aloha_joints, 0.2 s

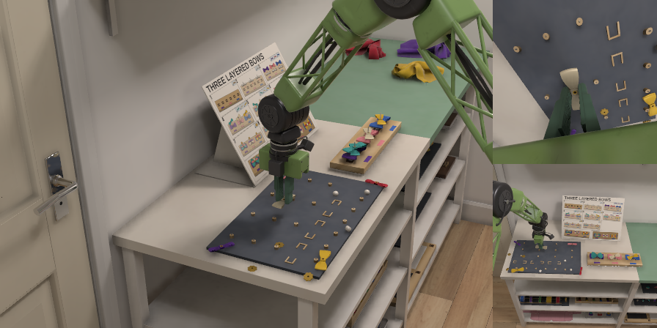R joints -8 38 104 0 38 78, 830 112 52, 0 0 -100, -94 -35 0, 14. Torso joints 533. Base. Camera -325 1056 910, 72 -52 -45, -60 -80 -3
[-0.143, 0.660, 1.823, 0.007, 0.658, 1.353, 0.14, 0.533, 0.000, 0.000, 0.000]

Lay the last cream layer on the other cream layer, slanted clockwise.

[-0.081, 0.665, 1.797, -0.006, 0.676, 1.335, 0.00, 0.532, 0.000, 0.000, 0.000]
